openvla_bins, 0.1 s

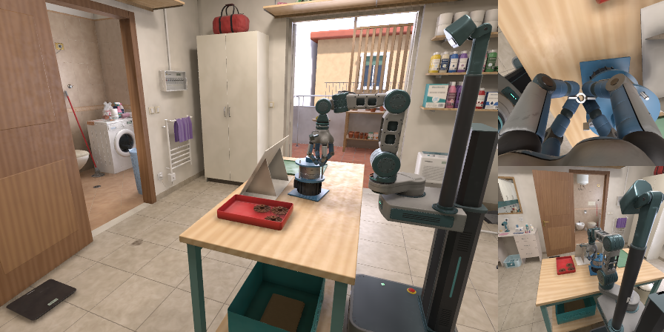R 338 -20 1321, 1 96 29, -8 -29 95, 13, tips 0 -16 155, 15 0 155, 0 16 155, -15 0 155. Base. Camera 585, -1 -96 -29

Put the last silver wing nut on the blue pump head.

121 143 116 127 132 129 19 128 128 128 128 128 128 128 128 128 128 128 128 128 128 128
